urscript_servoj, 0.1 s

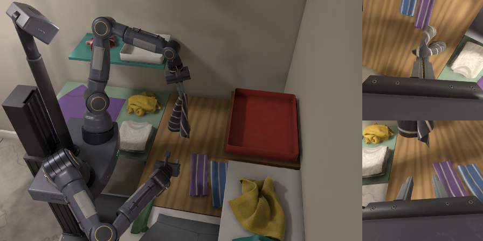R joints 45 89 71 107 -70 37 -41, 451 41 918, 5 86 -51, 100 -6 1, 41. L joints 32 10 33 95 -22 66 -68, 460 288 1133, 20 -9 -98, -94 -28 -16, 3. Torso joints 564. Base. Camera 681 -927 2154, -13 70 -70, 99 16 -2
servoj([0.7922, 1.5528, 1.2333, 1.8606, -1.2248, 0.6425, -0.7134]) # right
rq_move(161) # right
servoj([0.5534, 0.1786, 0.5750, 1.6621, -0.3828, 1.1495, -1.1955]) # left
rq_move(249) # left
set_torso([0.564])
set_base([0.000, 0.000, 0.0000])

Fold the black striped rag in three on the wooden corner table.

servoj([0.8200, 1.5911, 1.2445, 1.8621, -1.2062, 0.6354, -0.7597]) # right
servoj([0.5668, 0.1591, 0.6005, 1.6544, -0.3334, 1.1561, -1.3292]) # left
rq_move(245) # left
set_base([0.000, 0.000, -0.0001])
